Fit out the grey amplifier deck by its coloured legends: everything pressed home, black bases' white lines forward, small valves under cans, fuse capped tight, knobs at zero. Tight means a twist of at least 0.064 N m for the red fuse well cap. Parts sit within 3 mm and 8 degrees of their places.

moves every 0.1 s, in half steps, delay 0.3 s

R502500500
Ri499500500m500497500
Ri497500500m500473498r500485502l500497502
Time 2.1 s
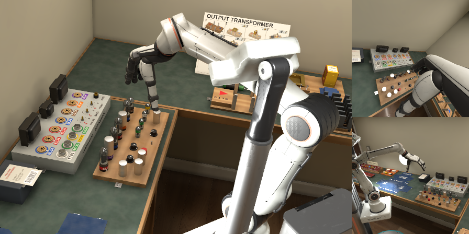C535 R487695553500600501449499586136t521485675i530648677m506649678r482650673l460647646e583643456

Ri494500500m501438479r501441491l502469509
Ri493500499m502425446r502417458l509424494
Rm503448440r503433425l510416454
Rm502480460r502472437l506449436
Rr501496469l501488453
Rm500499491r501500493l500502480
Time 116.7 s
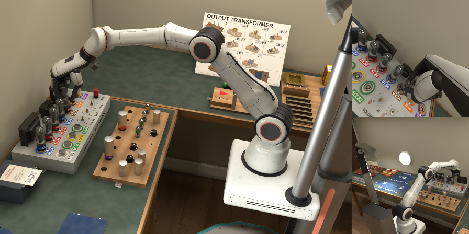C535 R411759632497600500400497494011t522544676i522588678m510564589r485561579l469559572e539674599

R502492500t501512497i502488497
Rt501500500i501500500
R502496500t501499500i501501500
Rt500499500i500501500
Rt500499499i500501499
R502482500t500495499i500505499m500499502r500499502l500499502
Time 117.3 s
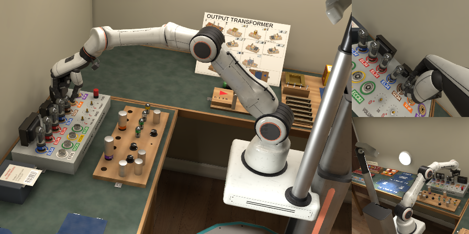C535 R411759632497600500400497494014t522542677i522590679m510564589r485561579l469559572e539674599

R506464499t499490499i499511499m500499508
R519452496500494500500t499492500i499508500m499499508r500497508l501497507
R533456494500484500500t499497501m499500509r500498505l501498505
R556476491500474498500t500500501m499499508l502497505
R572500487500468498500i500499500m500498506r500498505l501498504
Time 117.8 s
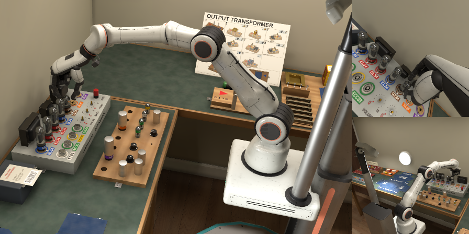C535 R411755632496600500400496494023t522536676i522597678m510563592r486560581l469558574e540672599

R581512484500466498500m500500503
R583512484498464498500m500501502r500499504l501500502
R585514484498462498500m500501502r500500503l501501502
R584514486498462498500r500501502
R583512484498464496500r500501502
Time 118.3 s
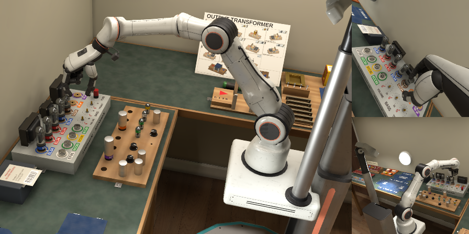C535 R426750629496600501405497470027t521532677i522601678m509561603r486556590l470554582e549664599

R581512484498464496500l500501501
R580512486498462496500
R582512486498462496500
R578512485498466496500
R570514486498470496500
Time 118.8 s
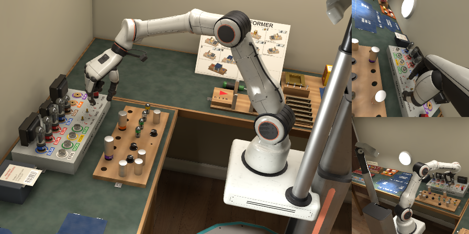C535 R448754625496600501420497439028t521532677i522601678m509562605r486557594l470555584e558657599

R546526489498478496500
R525540495498488496500
R510542499
R504532500
R502518498
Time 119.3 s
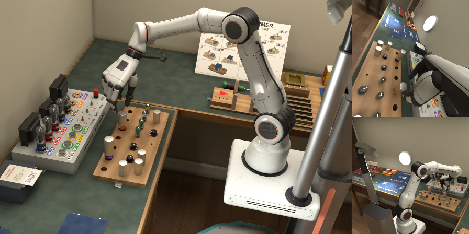C535 R466758622497600500441498419028t521532677i522601678m509562605r486557594l470556584e563654599

hold
hold
hold
Rt500503500i500498500
Rt500505500i500496500
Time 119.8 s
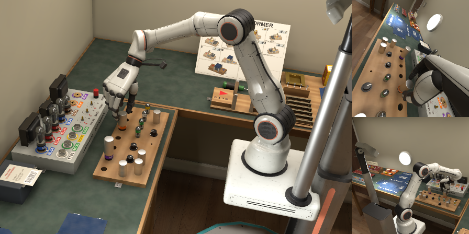C535 R467765622499600499443499418028t521532677i522601678m509562605r486557594l470556584e560657600

Rt500505500
Rt500504500i500496500
Rt500504500i500496500
Rt500504500i500496500
Rt499504500i499496500
Rt499499500i499495500
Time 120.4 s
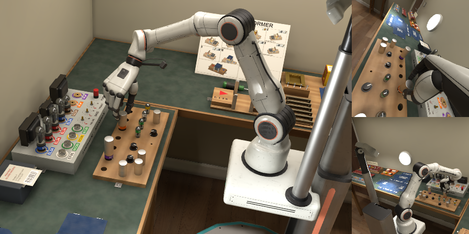C535 R467765622499600499443499418019t522539677i522596678m509562605r486557594l470556584e560656600

Rt501507498i501492498r500500499
Rt503525492i504477492m500500496r500500496l500500497
Rt504541484i506464485l501500496
Rt505544482i507460483m500500495r500500496l501501496
R502496500t505544482m500500495r500500496l501501496
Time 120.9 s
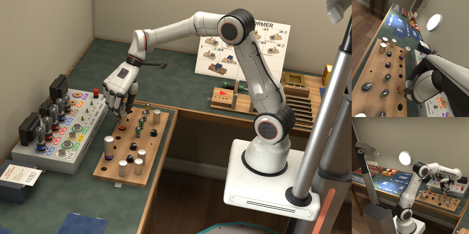C535 R467765622499600499443499418015t521541676i522592678m509562605r486557593l470556584e560656600

R502480500r500500496
R500458500i508459482m500500496r500501496l500501497
R491438505500504500500m500500496r500501496l500501497
R476432511500508500500
R449444524500514500500m500500496r500501496l500501497
